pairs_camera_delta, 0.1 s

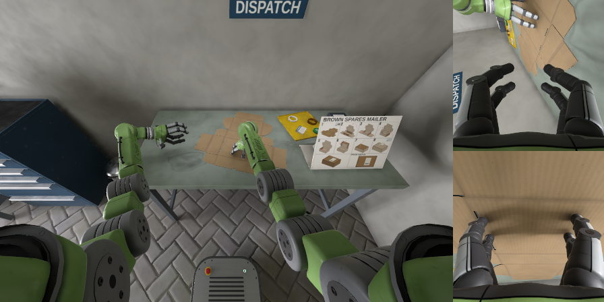R 112 11 935, 5 43 90, -98 -17 13, 126, tips 17 -76 146, 18 77 145, -18 74 147, -18 -74 147. L -232 -92 814, 82 -5 57, -44 58 69, 48, tips 18 32 146, 18 -32 147, -18 -32 147, -18 32 147. Base. Head 0 50. Camera 743, 0 -64 -77

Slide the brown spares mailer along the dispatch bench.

R: position x=-11 y=+37 z=-18 rotation rx=-4.1 ry=-2.9 rz=-2.8 grip=-4 thumb thumb_x=+3 thumb_y=+5 thumb_z=+1 index index_x=+0 index_y=-6 index_z=+2 middle middle_x=+0 middle_y=+0 middle_z=+0 ring ring_x=+0 ring_y=+0 ring_z=+0 | L: position x=+0 y=+0 z=-1 grip=+1 thumb thumb_x=+0 thumb_y=+0 thumb_z=-1 index index_x=+0 index_y=+0 index_z=+0 middle middle_x=+0 middle_y=+0 middle_z=+0 ring ring_x=+0 ring_y=+0 ring_z=+0 | base forward=+0 left=+0 turn_left=+0.0
